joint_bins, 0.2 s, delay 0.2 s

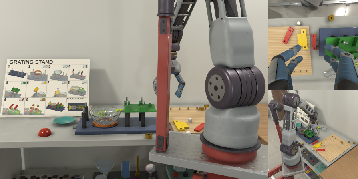R joints -43 13 128 0 39 -72, 564 276 994, 0 0 -100, -43 90 0, 65, tips 18 -41 147, 18 40 147, -18 40 147, -18 -40 147. Torso joints 428. Base. Camera -582 -46 1281, 90 38 -22, 39 -92 0

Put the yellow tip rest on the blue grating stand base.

136 142 135 128 107 121 121 128 129 128 128 127 127 128 127 127 128 129 127 128 128 128 128
